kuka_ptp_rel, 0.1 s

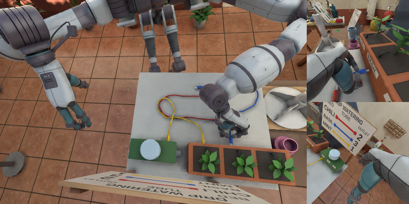R joints 138 71 -65 118 -97 95 -135, 645 -345 347, 0 0 -100, 100 0 0, 119, tips 21 -14 152, 30 130 154, 6 130 155. L joints 133 40 -105 110 -127 96 -19, 817 182 41, 47 -15 -87, -18 -98 7, 0, tips 25 -42 134, 27 -69 137, 9 -56 78. Torso joints 280. Base. Camera 865 -82 792, -36 -7 -93, 17 98 -14

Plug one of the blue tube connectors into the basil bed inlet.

L: PTP_REL {A1 -0.03, A2 -0.16, A3 0.03, A4 -0.25, A5 0.01, A6 -0.05, A7 -0.08}
L: GRIP(0.0)
